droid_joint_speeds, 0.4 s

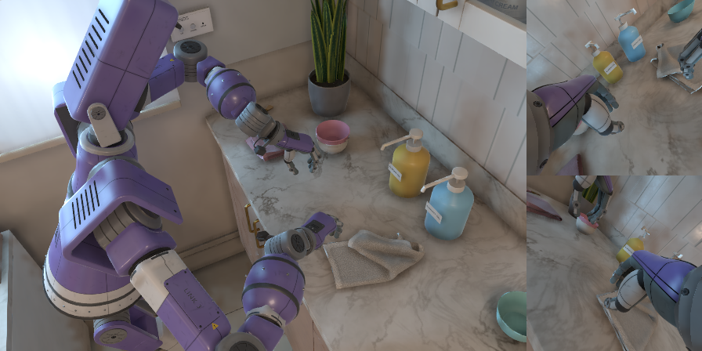R joints 50 66 -59 125 -159 36 -132, 456 -165 63, 29 15 -94, 84 44 33, 32, tips 15 23 124, 21 70 125, 4 70 125, -13 70 122. L joints 105 36 -101 115 41 -65 77, 499 30 125, 8 -2 -100, -96 28 -9, 29, tips 15 -25 124, 21 -69 125, 4 -69 125, -12 -69 122. Torso joints 490. Camera 132 -775 983, 21 68 -70, 92 -38 -9

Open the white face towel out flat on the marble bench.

[-0.14, -0.11, 0.01, -0.19, -0.15, -0.13, -0.01, 0.66, 0.000, 0.000, 0.000, 0.000, 0.000, 0.000, 0.000, 0.000, 0.000, 0.000, 0.000, 0.000, 0.00, 0.00, 0.00, 0.00, 0.00, 0.00, 0.00, 0.70, 0.000, 0.000, 0.000, 0.000, 0.000, 0.000, 0.000, 0.000, 0.000, 0.000, 0.000, 0.000, 0.000]
